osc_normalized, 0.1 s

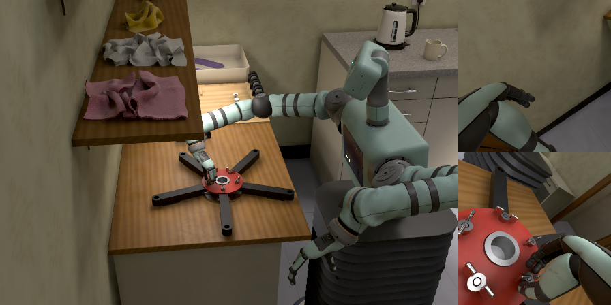R 543 -262 62, -1 -1 -100, -47 88 -1, 21, tips 13 23 105, 20 57 105, 6 57 105. L 361 469 311, 0 0 -100, -98 -18 0, 81, tips 13 10 103, 18 -89 104, 3 -90 105. Base. Camera 629 1224 1123, -9 -84 -54, -99 11 0

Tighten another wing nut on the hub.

[0.000, 0.001, 0.004, 0.000, -0.017, -0.174, 0.47, 0.000, 0.000, 0.000, 0.000, 0.000, 0.000, 0.000, 0.000, 0.000, 0.000, 0.000, 0.000, 0.000, 0.000, 0.000, -1.00, 0.000, 0.000, 0.000, 0.000, 0.000, 0.000, 0.000, 0.000, 0.000, 0.000, 0.000, 0.000]
